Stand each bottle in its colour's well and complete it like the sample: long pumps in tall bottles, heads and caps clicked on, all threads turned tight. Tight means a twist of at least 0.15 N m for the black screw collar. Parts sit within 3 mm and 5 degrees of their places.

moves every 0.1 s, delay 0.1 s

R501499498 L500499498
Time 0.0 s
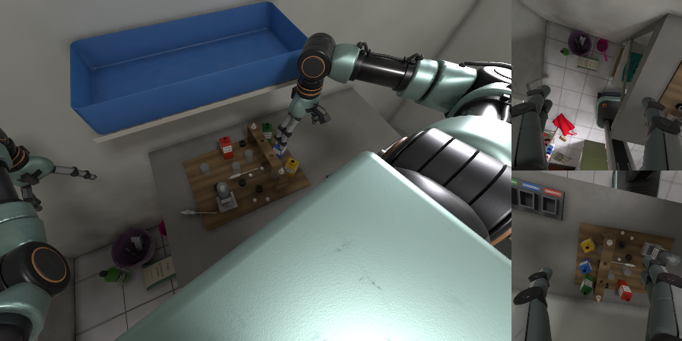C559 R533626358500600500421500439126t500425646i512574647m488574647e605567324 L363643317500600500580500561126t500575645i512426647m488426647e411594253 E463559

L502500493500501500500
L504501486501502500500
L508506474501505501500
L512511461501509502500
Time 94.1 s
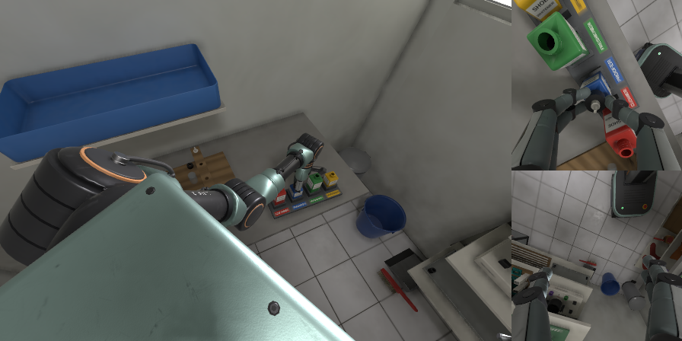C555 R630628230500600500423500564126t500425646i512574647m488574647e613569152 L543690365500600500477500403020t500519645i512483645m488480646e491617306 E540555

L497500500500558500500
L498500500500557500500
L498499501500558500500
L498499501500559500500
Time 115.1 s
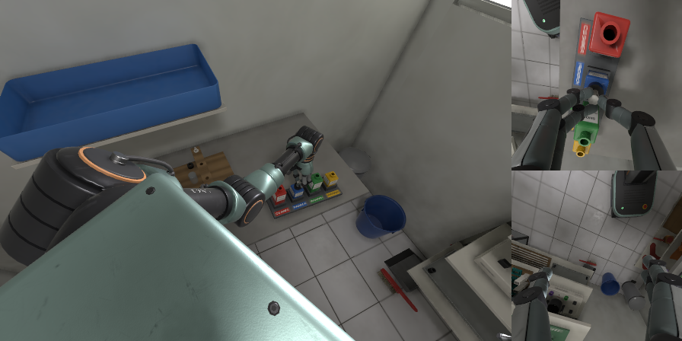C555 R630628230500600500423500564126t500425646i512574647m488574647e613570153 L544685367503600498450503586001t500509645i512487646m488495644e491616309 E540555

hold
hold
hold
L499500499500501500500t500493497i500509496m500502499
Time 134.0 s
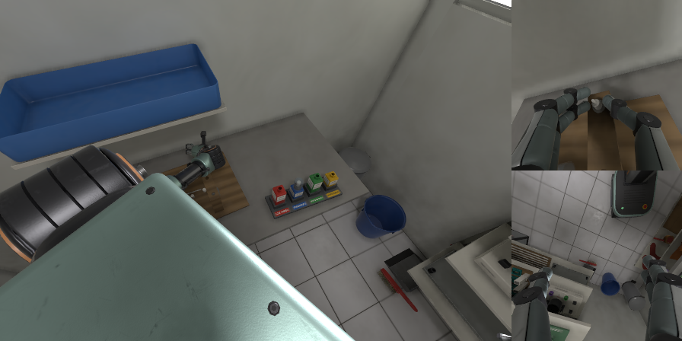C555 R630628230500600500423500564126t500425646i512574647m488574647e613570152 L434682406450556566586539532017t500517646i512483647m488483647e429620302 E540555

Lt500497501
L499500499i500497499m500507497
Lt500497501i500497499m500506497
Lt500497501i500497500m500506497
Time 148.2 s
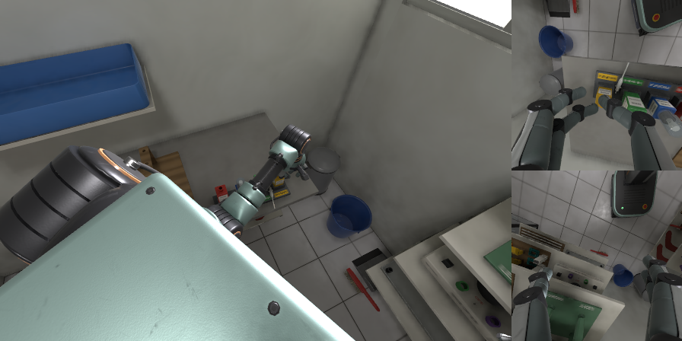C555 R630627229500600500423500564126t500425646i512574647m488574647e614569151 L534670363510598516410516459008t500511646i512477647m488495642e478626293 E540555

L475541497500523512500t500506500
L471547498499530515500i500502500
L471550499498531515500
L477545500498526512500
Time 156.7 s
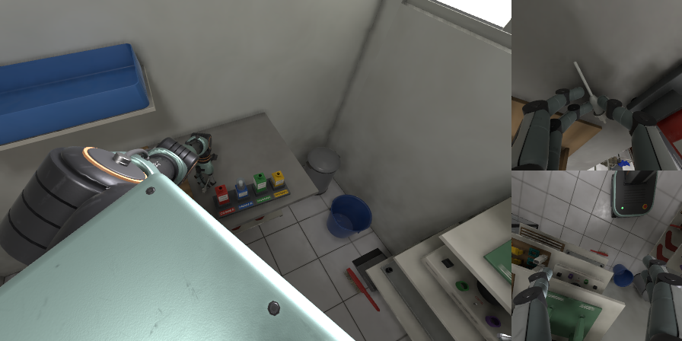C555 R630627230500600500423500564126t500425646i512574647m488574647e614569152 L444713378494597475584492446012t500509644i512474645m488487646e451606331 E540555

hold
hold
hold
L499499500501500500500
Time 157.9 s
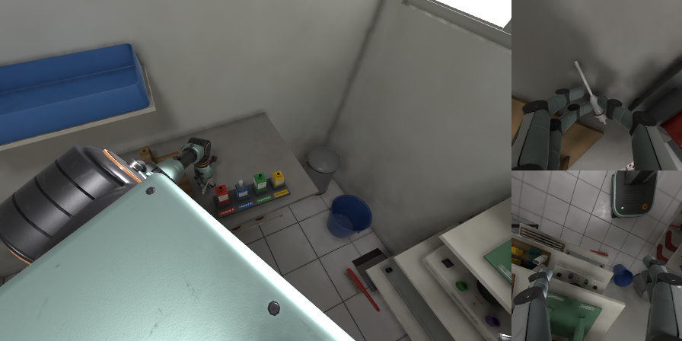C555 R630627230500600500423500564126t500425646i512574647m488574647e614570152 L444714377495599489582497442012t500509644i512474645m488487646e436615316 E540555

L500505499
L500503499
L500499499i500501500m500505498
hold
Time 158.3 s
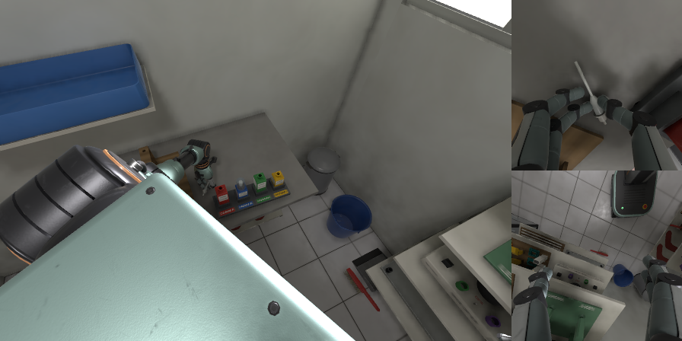C555 R630628230500600500423500564126t500425646i512574647m488574647e613570152 L444715377496599490582497443011t500509644i512475645m488487646e436615317 E540555

hold
Lm500506498
hold
hold
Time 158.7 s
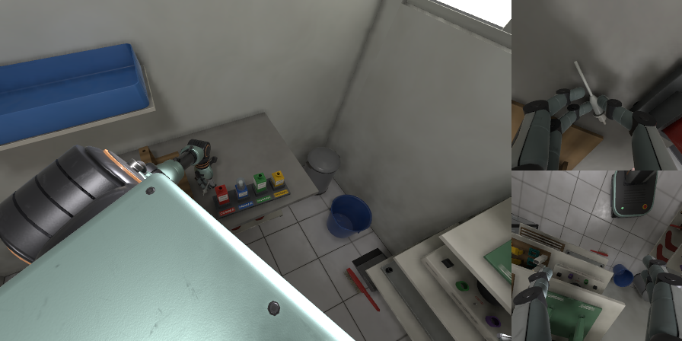C555 R630627229500600500423500564126t500425646i512574647m488574647e614570152 L445715377497599490582497443011t500509643i512475645m488487646e436615316 E540555

L499499499500501500500t500497499m500504499
Lt500499500m500501500
L499500499t500501500i500499500m500499500
L499498499t500503500i500497500m500498500
L499490500500502501500t500504500i500495500m500496500
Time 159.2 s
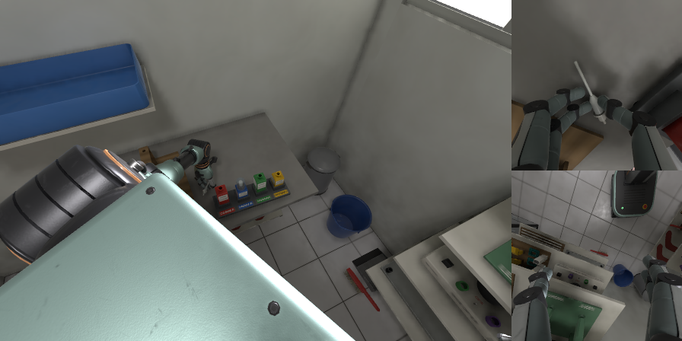C555 R630627230500600500423500564126t500425646i512574647m488574647e614569152 L445715377496599490581497442012t500510644i512475645m488486646e436615316 E540555

L498481502499508502500t500510501i500493501m500492500
L494478504496524506500t500514501i500492501m500490500
L488480506494540510500t500512501i500496501m500491500
L483484507492549513500t500508501i500500501
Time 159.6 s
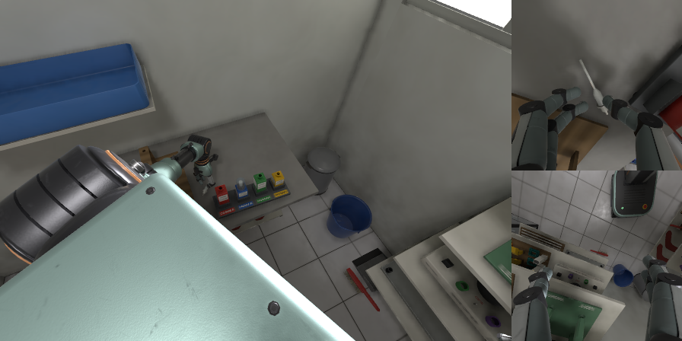C555 R630627230500600500423500564126t500425646i512574647m488574647e614569152 L443709378490599489571499430029t500520645i512468646m488479646e433615316 E540555

L477487507491551515500i500504501
L475491506491549516500i500505500
L473493504490550518500t500501500i500505500
L474495502489550519500t500501500
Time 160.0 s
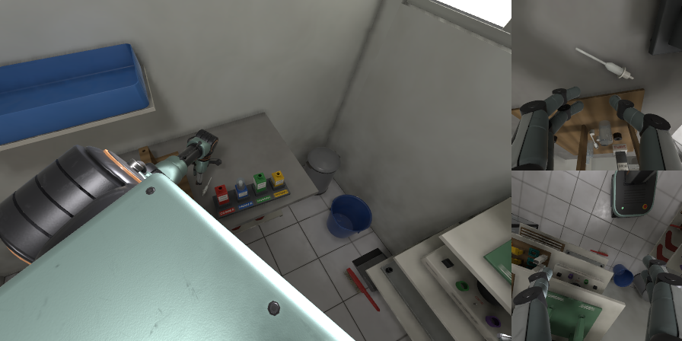C555 R630628229500600500423500564126t500425646i512574647m488574647e613569152 L434704381464593493509496400038t500527646i512470647m488473646e436615315 E540555

L476496502489548520500
L479497500488548521500
L483497498488546522500
L488498494487546524500
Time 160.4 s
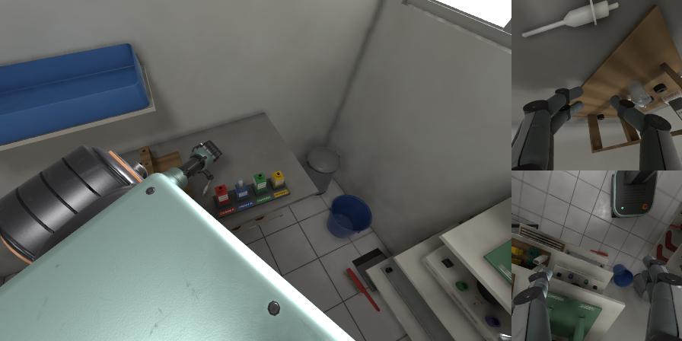C555 R630627229500600500423500564126t500425646i512574647m488574647e614569152 L425702383443581510453478415038t500528646i512473646m488473646e434619308 E540555

L493499492486545526500
L498499490485545528500
L502499489485543529500
L505500488486541530500
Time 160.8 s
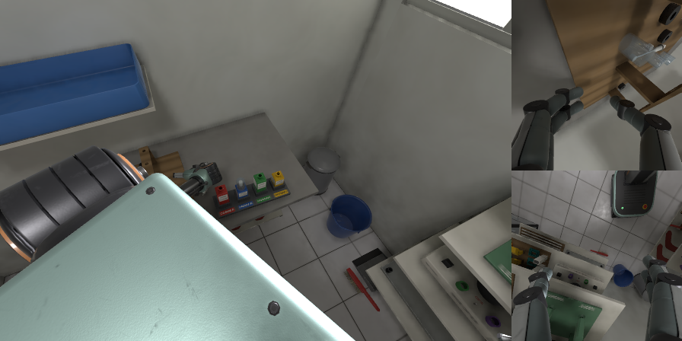C555 R630627230500600500423500564126t500425646i512574647m488574647e614570152 L421701381433562541426438473038t500528646i512473646m488473646e431623295 E540555

L506501487486540532500
L508501487485539534500
L508501488486535532500
L505501492491523521500
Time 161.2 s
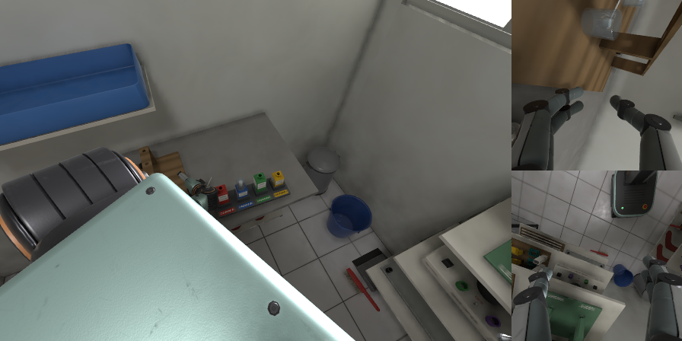C555 R630628230500600500423500564126t500425646i512574647m488574647e614570152 L424701377441545567461411525038t500528646i512473646m488473646e429625283 E540555

L501500497497509508500
hold
hold
hold
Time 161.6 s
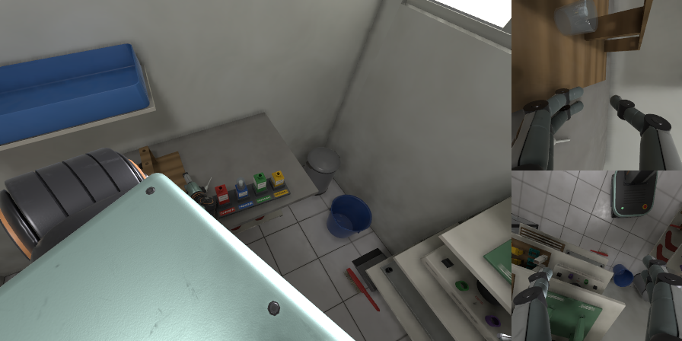C555 R631628230500600500423500564126t500425646i512574647m488574647e614570152 L425701375448540575485409538038t500528646i512473646m488473646e428625279 E540555

L503501495495514515500
L508503490489529530500
L511505485487535538500
L512504486488535538500
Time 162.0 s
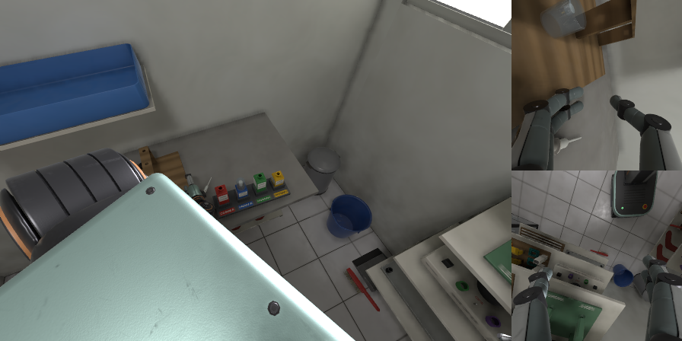C555 R630628229500600500423500564126t500425646i512574647m488574647e613570152 L426701374452537580503410543038t500528646i512473646m488473646e427625275 E540555

L512505486488534538500
L512507487489534539500
L511507487491534539500
L511508486492534540500
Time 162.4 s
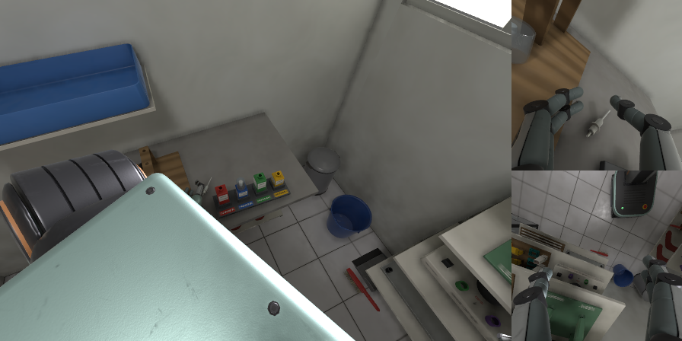C555 R631628230500600500423500564126t500425646i512574647m488574647e614570152 L434704368480533592575445536038t500528646i512473646m488473646e423623270 E540555

L510509487493534540500
L509508488494533539500
L506508488495532537500
L506506491496528532500
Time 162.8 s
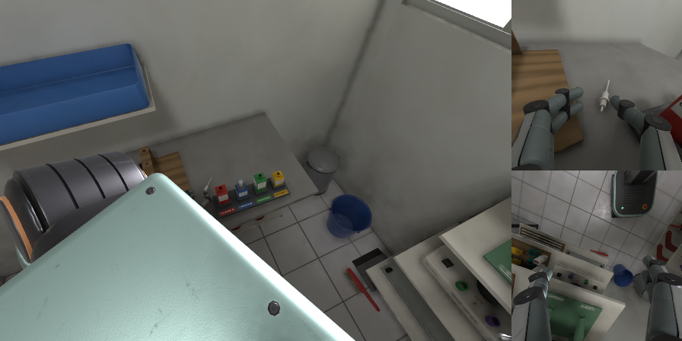C555 R631628230500600500423500564126t500425646i512574647m488574647e614570152 L439708363505539592600501495038t500528646i512473646m488473646e417620267 E540555

L503505497498519521500
L502504502499511511500
L501503503500505505500
hold
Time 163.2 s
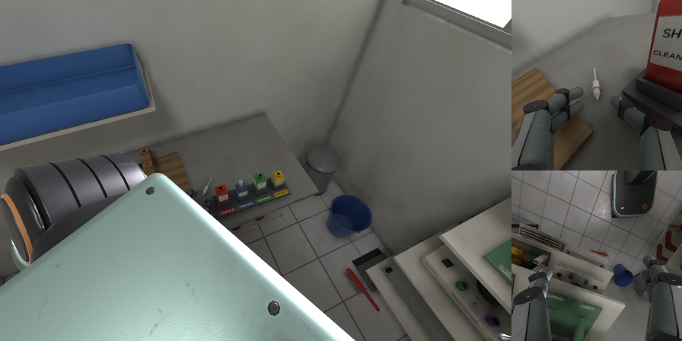C555 R631627230500600500423500564126t500425646i512574647m488574647e614570152 L441711361517546587588532465038t500528646i512473646m488473646e414618268 E540555

hold
hold
L500503508499502499500t500491500i500508500m500507500
L501507515499504499500t500498500i500501500m500501500
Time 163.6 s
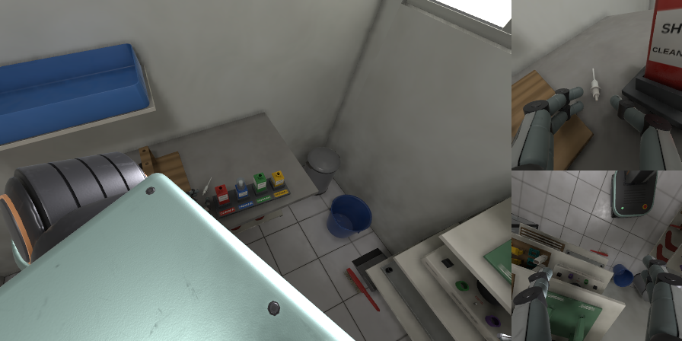C555 R631627230500600500423500564126t500425646i512574647m488574647e614570152 L441711361518546587587534464038t500528646i512473646m488473646e414618269 E540555

L502508518499503499500t500495499i500504500m500503500
L503508515t500495500i500505500m500504500
L502504509t500495500i500505500
Lt500496500i500505500m500504500
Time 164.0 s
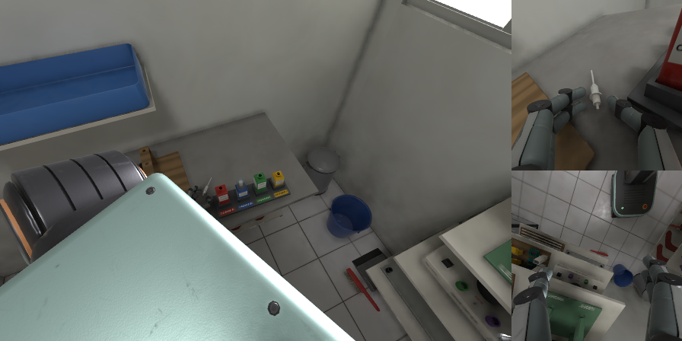C555 R631627230500600500423500564126t500425646i512574647m488574647e614570152 L442714368522547586586532461027t500522645i512478647m488477646e418621275 E540555

Lt500498500m500504500
Lt500498500i500501500m500501500
Lt500497501i500496500m500503501
L499500500t500497501m500507498
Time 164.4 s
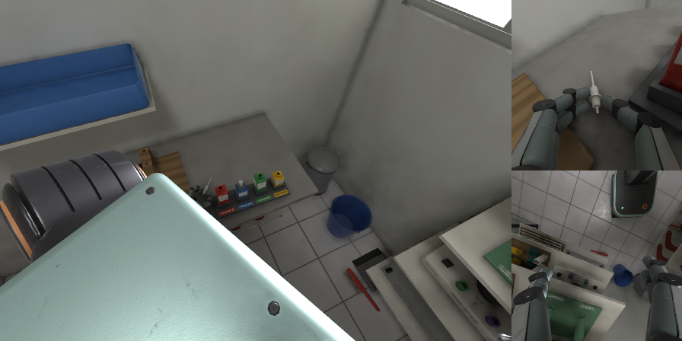C555 R631627230500600500423500564126t500425646i512574647m488574647e614570152 L442714368521547585586532461018t500518645i512482646m488482646e418621276 E540555

Lt500496500i500496500
Lt500495499m500507497
Lm500506497
Li500499500m500506497
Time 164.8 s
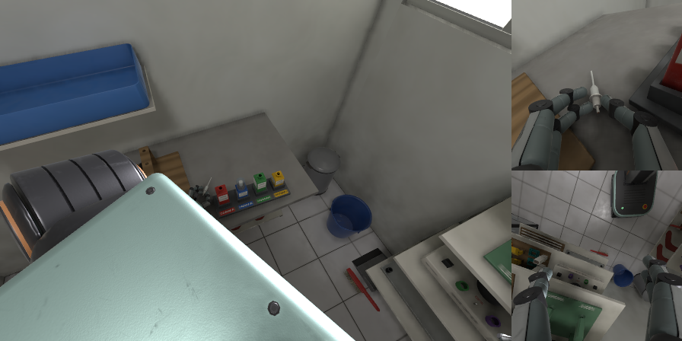C555 R631627230500600500423500564126t500425646i512574647m488574647e614570152 L442714368521547585586532461013t500513646i512478647m488488644e419621275 E540555

Lt500496499m500506497
Lt500495500m500506497
Lm500506497
Lt500494499
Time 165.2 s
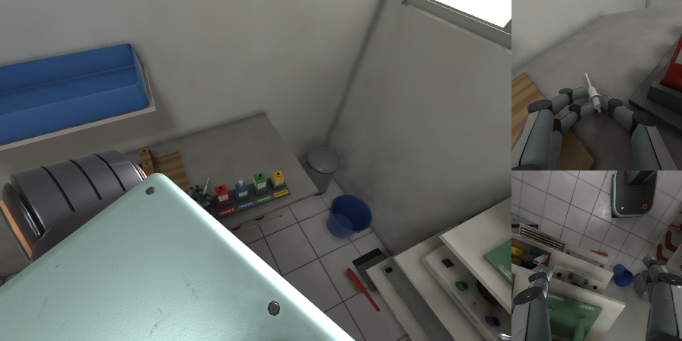C555 R631627230500600500423500564126t500425646i512574647m488574647e614570152 L442714368521547585586532461012t500512646i512477647m488490643e419621276 E540555

Lt500493497
hold
hold
L499493500500499499500
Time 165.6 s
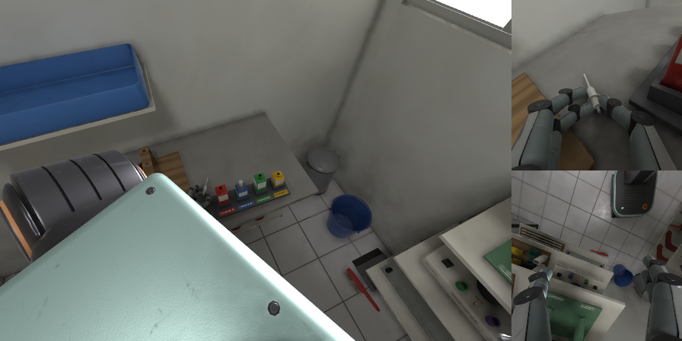C555 R631627230500600500423500564126t500425646i512574647m488574647e614570152 L442714368521547585586532461010t500511646i512477647m488489643e419621275 E540555

L499485502500498497500
L500476507499492488500
L500470514499485478500
L503466519500480471500
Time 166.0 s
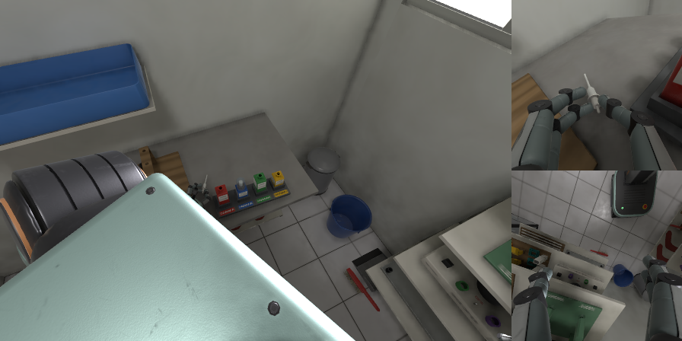C555 R631627230500600500423500564126t500425646i512574647m488574647e614570152 L442709370520546586590525465010t500511646i512477647m488489643e414618274 E540555

L508463523501478468500
L517462523501476465500
L527461522502474463500
L537463519503473462500
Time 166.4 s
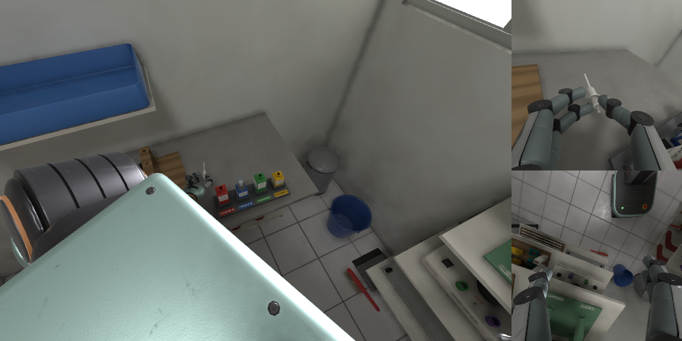C555 R631627230500600500423500564126t500425646i512574647m488574647e614570152 L445696378514540591599488490010t500511646i512477647m488489643e411616275 E540555

L544464516503472462500
L547469511502473464500
L549473508501473464500
L548479504499474465500
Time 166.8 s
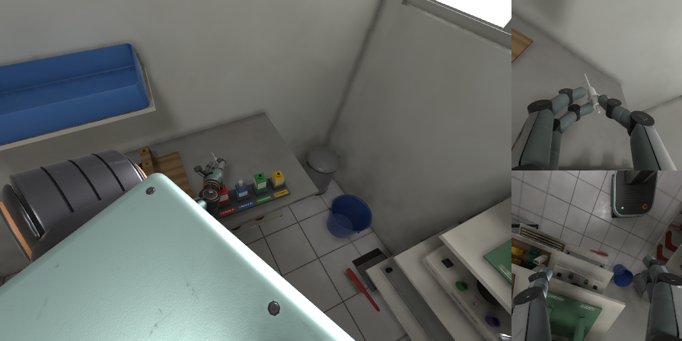C555 R631627230500600500423500564126t500425646i512574647m488574647e614570152 L463679386494533594570434528010t500510646i512477647m488489643e423623275 E540555

L550481501497474464500
L551483498494474464500
L552484495491474463500
L554484492488474462500
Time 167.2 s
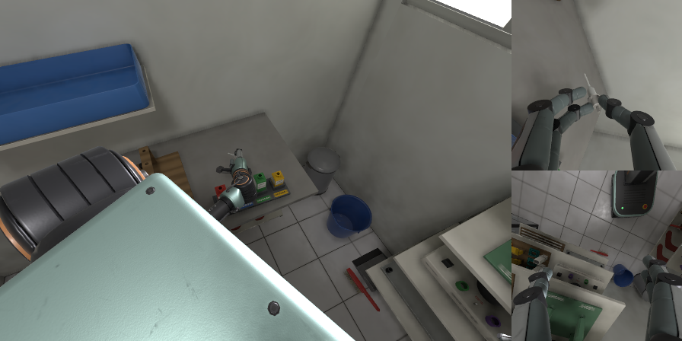C555 R630628230500600500423500564126t500425646i512574647m488574647e613570152 L483672387479545587514413548010t500510646i512477647m488489643e446630275 E540555

L554485490485473462500
L554485489482473461500
L553487488480473461500
L545492488480475465500
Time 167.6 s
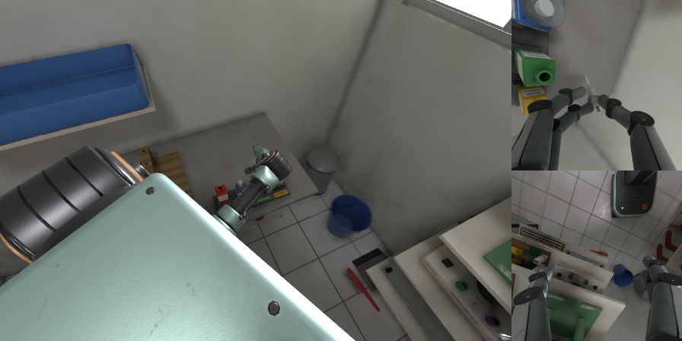C555 R630628230500600500423500564126t500425646i512574647m488574647e613570152 L506666382481572567449435556010t500510646i512477647m488489643e466631282 E540555

L535498491481477471500
L521503494485483479500
L510506497490489487500
L502506498495495494500
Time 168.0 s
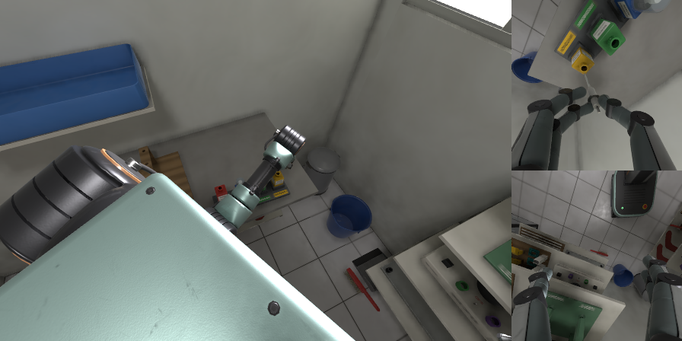C555 R630628230500600500423500564126t500425646i512574647m488574647e613569152 L523665378498591542413478544010t500510646i512477647m488489643e473627293 E540555

L499502500498498498500
L498500500
hold
hold
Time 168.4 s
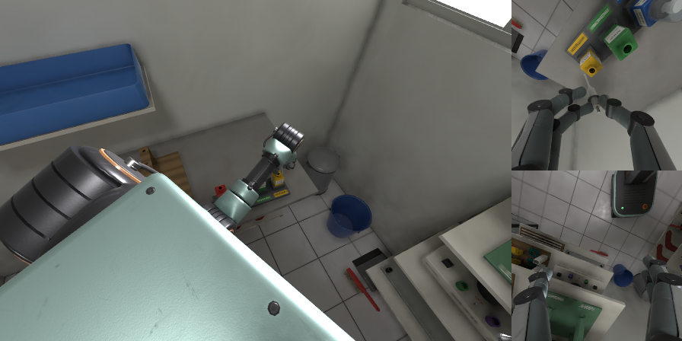C555 R630628230500600500423500564126t500425646i512574647m488574647e613569152 L524667377501593537410485540010t500510646i512477647m488489643e473627295 E540555

hold
hold
L498499500
hold
L498499500
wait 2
L499500501500500504500
L499500503501500509500
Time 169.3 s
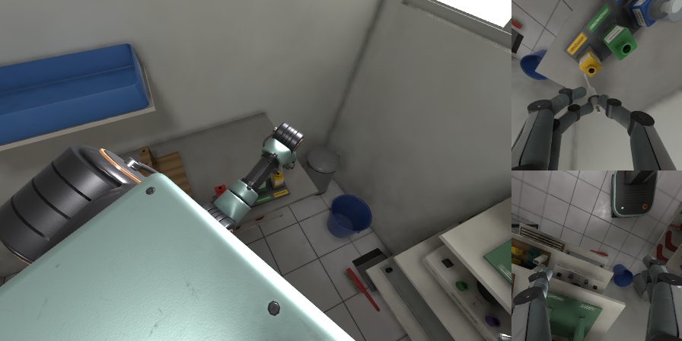C555 R630628230500600500423500564126t500425646i512574647m488574647e613569152 L524667377501593537410485541010t500510646i512477647m488489643e473627295 E540555

L500500503501500511500
L499501502500500510500
L499500501500500506500
hold
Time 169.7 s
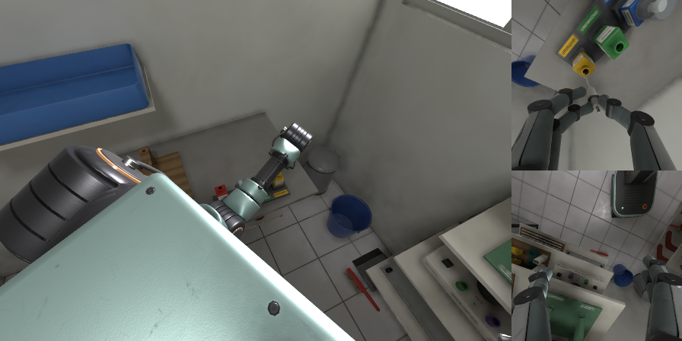C555 R630628230500600500423500564126t500425646i512574647m488574647e613569152 L523667378489592538413473540010t500510646i512477647m488489643e479625296 E540555

hold
hold
L498500500
L499502500
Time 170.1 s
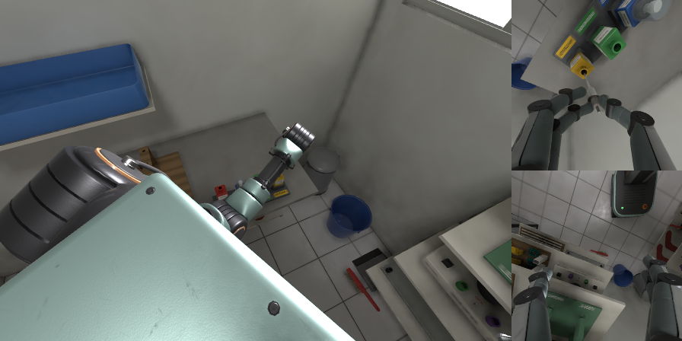C555 R630628230500600500423500564126t500425646i512574647m488574647e613569152 L523667379487592538413471540010t500510646i512477647m488489643e480625296 E540555

L499504500
L499505500
L498505500
L498505500
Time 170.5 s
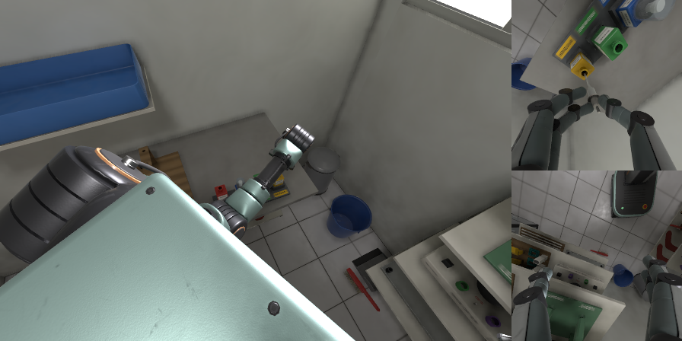C555 R630628230500600500423500564126t500425646i512574647m488574647e613569152 L523669379487592538413471541010t500510646i512477647m488489643e480625296 E540555

hold
hold
hold
hold
L499504499
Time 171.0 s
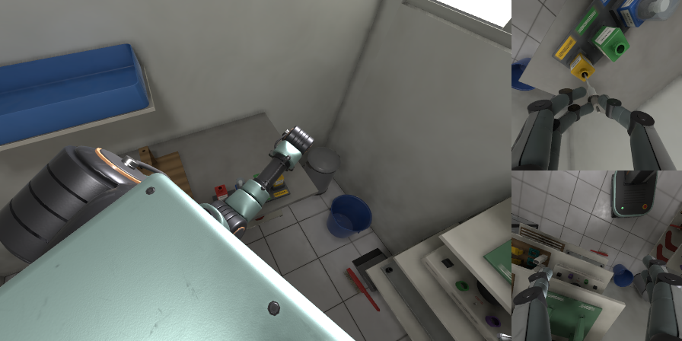C555 R630628230500600500423500564126t500425646i512574647m488574647e613569152 L523671379487592538413471540010t500510646i512477647m488489643e480625296 E540555

L499510499
L499515499
L498516500
L498516500
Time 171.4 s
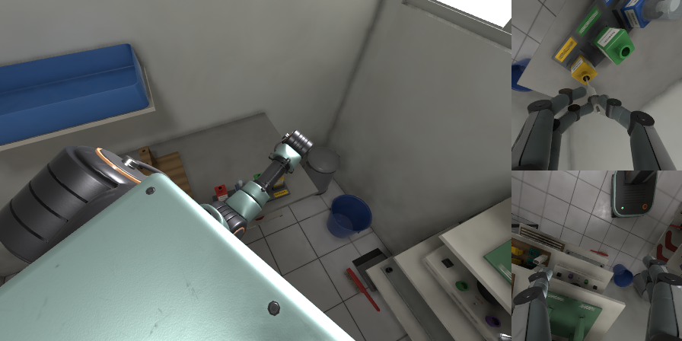C555 R630628230500600500423500564126t500425646i512574647m488574647e613569152 L523674379487592538413471540010t500510646i512477647m488489643e480625295 E540555

L498516500
L499515500500500500500
L499514500
L499513499
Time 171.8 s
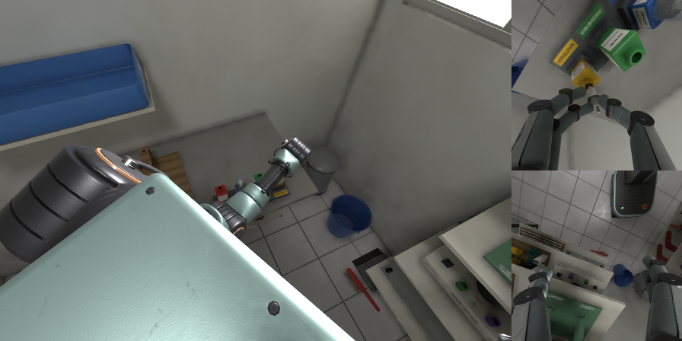C555 R630628230500600500423500564126t500425646i512574647m488574647e613569152 L523682379487592538413471540010t500510646i512477647m488489643e479625296 E540555

L499512499
L499510500
L498509500
L498507500
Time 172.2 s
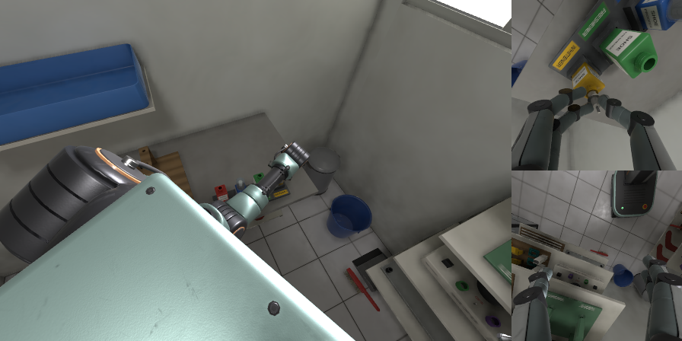C555 R630628230500600500423500564126t500425646i512574647m488574647e613569152 L523687379487592538413471540010t500510646i512477647m488489643e480625296 E540555

L498506500
L499503500
hold
hold
hold
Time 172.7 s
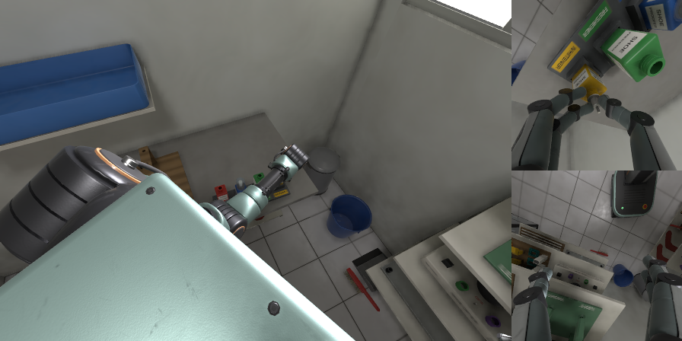C555 R630628230500600500423500564126t500425646i512574647m488574647e613569152 L523689379487591538413471540010t500510646i512477647m488489643e480625296 E540555

L499499500500501500500t500500499m500504499
Lt500499500m500501500
Lt500501500i500498500m500498500
L499498499500499500500t500502500i500497500m500497500
L500489495t500504500i500495500m500496500
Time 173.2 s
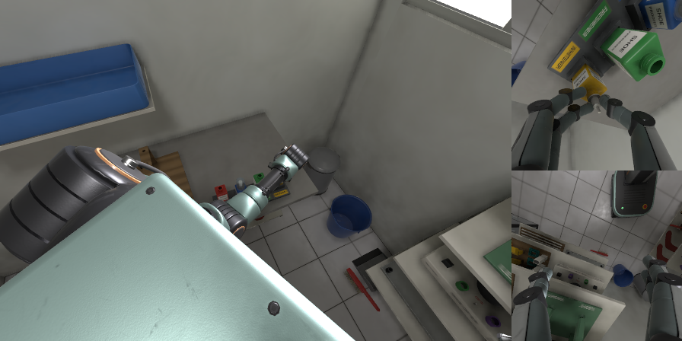C555 R630628230500600500423500564126t500425646i512574647m488574647e613569152 L524689379487591538414470541012t500512646i512477647m488489643e480625296 E540555

L500479492t500512499i500492500m500490501
L493477491499497497500t500514499i500493500m500488502
L482481492498494494500i500497500m500492502
L465482495497490492500t500505500i500502500m500495502
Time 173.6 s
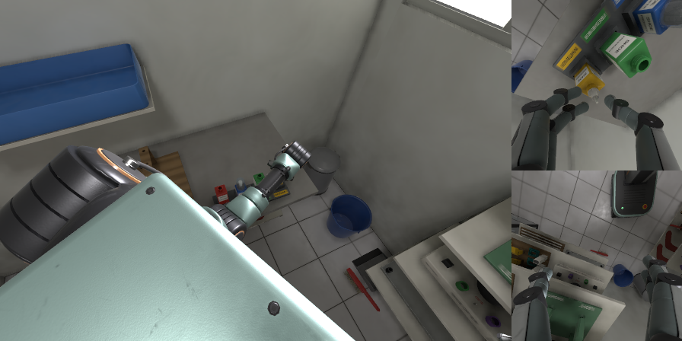C555 R630628229500600500423500564126t500425646i512574647m488574647e613569152 L524684376487592538413471540027t500520646i512471647m488481644e479626293 E540555

L450482496496487491500i500505500
L442484497497485492500i500505500
L438487498497485493500
L437490497497485495500
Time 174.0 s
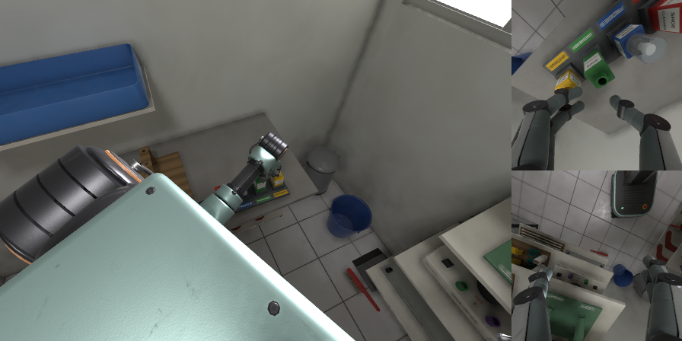C555 R630628230500600500423500564126t500425646i512574647m488574647e613569152 L506676374493594532404484524037t500527646i512472647m488475646e459629294 E540555

L438494496497486497500
L437498493497487498500
L440502491497487499500
L439506487496487500500
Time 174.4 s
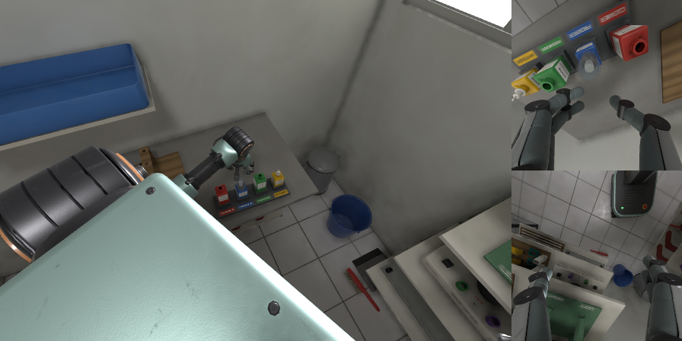C555 R630628230500600500423500564126t500425646i512574647m488574647e613569152 L480673372492596527401490505036t500527646i512474647m488475646e430622299 E540555

L441510484495488501500
L443513480494489501500
L445516477494490501500
L448518474494491501500
